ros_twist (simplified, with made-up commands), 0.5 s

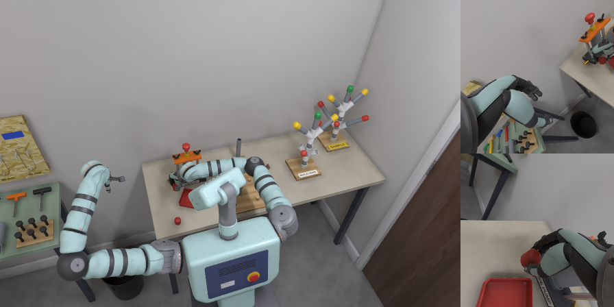R 563 110 85, 1 1 -100, 88 48 2, 23, tips 13 21 104, 20 58 106, 6 56 105. L 419 383 362, 0 0 -100, -100 0 0, 40, tips 12 -13 105, 20 -66 106, 5 -65 105. Base. Camera -509 231 1417, 65 -24 -72, -31 -95 3

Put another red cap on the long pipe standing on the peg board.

right_twist: {linear: {x: -0.140, y: -0.144, z: 0.103}, angular: {x: 0.00, y: 0.00, z: 0.00}}
right_gripper: {position: 0.008}
right_thumb: {thumb_x: 0.000, thumb_y: 0.000, thumb_z: 0.000}
right_index: {index_x: 0.000, index_y: 0.000, index_z: 0.000}
right_middle: {middle_x: 0.000, middle_y: 0.000, middle_z: 0.000}
left_twist: {linear: {x: 0.000, y: 0.000, z: 0.000}, angular: {x: 0.00, y: 0.00, z: 0.00}}
left_gripper: {position: 0.041}
left_thumb: {thumb_x: 0.000, thumb_y: 0.000, thumb_z: 0.000}
left_index: {index_x: 0.000, index_y: 0.000, index_z: 0.000}
left_middle: {middle_x: 0.000, middle_y: 0.000, middle_z: 0.000}
cmd_vel: {linear: {x: 0.000, y: 0.000}, angular: {z: 0.000}}
